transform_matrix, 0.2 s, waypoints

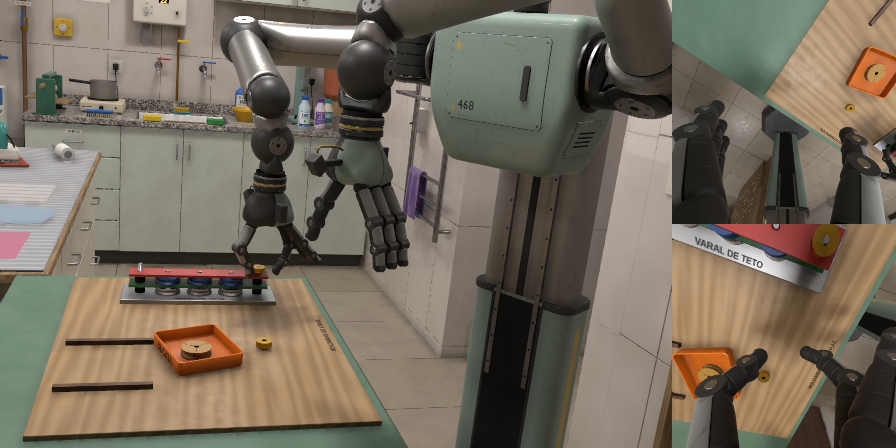R 418 -261 114, 0 -1 -100, -98 18 0, 37, tips 0 -28 145, 23 102 130, 0 26 146, -23 102 129. L 543 63 262, 0 0 -100, 0 -100 0, 126, tips 0 76 145, 23 -74 147, 0 -74 147, -23 -74 147. Base. Camera 1247 709 527, -70 -67 -24, -71 70 9
right matrix: -0.184 -0.983 -0.005 0.418 -0.983 0.184 -0.008 -0.261 0.008 0.003 -1.000 0.114; gripper: 0.037; thumb: 0.000 -0.028 0.145; index: 0.023 0.102 0.130; middle: 0.000 0.026 0.146; ring: -0.023 0.102 0.129
left matrix: 1.000 0.000 -0.002 0.543 0.000 -1.000 0.002 0.063 -0.002 -0.002 -1.000 0.262; gripper: 0.126; thumb: 0.000 0.076 0.145; index: 0.023 -0.074 0.147; middle: 0.000 -0.074 0.147; ring: -0.023 -0.074 0.147
base: 0.000 0.000 0.000

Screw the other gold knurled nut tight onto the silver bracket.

right matrix: 0.165 -0.986 0.000 0.477 -0.986 -0.165 -0.011 -0.179 0.011 0.002 -1.000 0.102; gripper: 0.039; thumb: 0.000 -0.029 0.145; middle: 0.000 0.027 0.146; ring: -0.023 0.103 0.128
left matrix: 1.000 0.000 -0.001 0.541 0.000 -1.000 0.001 0.063 -0.001 -0.001 -1.000 0.262
